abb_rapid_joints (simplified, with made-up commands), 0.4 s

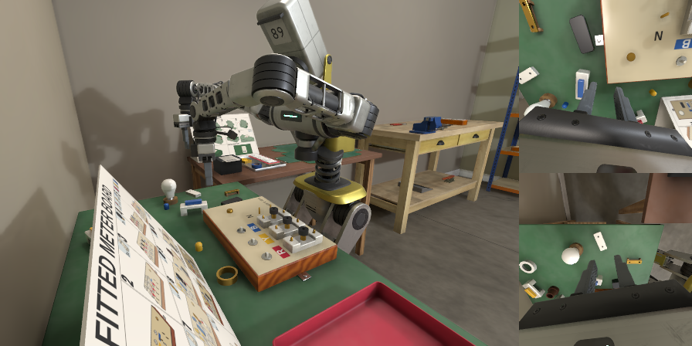R joints 126 64 -114 115 -73 92 125, 380 -279 1001, 0 -1 -100, -97 -24 0, 32. L joints 110 8 -107 93 -70 76 -118, 400 -27 935, -1 0 -100, 30 95 0, 32. Torso joints 362. Base. Camera 621 705 1183, -46 -84 -29, -87 49 -2
T_ROB_R: MoveAbsJ [126.0,63.6,-114.1,115.1,-72.6,91.8,124.7], v10, fine, tool0;
T_ROB_R: g_MoveTo 32.2;
T_ROB_L: MoveAbsJ [109.6,8.0,-107.2,93.1,-70.5,75.6,-117.9], v10, fine, tool0;
T_ROB_L: g_MoveTo 32.3;
Set_torso [362.2];
Set_base [0.0,0.0,0.0];

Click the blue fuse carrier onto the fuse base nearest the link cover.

T_ROB_L: MoveAbsJ [102.8,-7.4,-110.0,71.0,-70.6,74.2,-121.0], v300, fine, tool0;
